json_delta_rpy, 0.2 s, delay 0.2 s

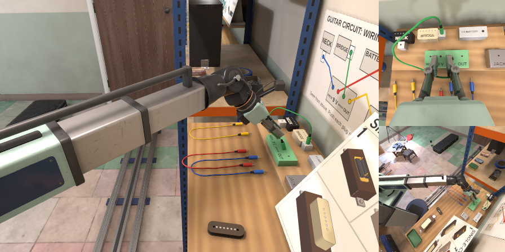R 258 -840 88, -19 -68 -71, -94 33 -5, 18. Base. Camera -258 -369 510, 79 -30 -53, -36 -93 -1

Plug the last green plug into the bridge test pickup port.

{"arm": {"position": {"x": -0.2, "y": -1.4, "z": -1.6}}}
